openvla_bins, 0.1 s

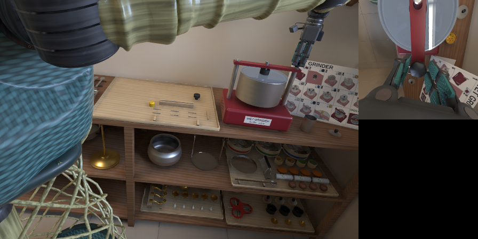R 529 -260 997, -10 84 53, 38 -46 80, 43. Base. Camera 581, 10 -84 -54

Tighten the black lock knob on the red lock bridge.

128 127 128 132 96 107 98 128 128 128
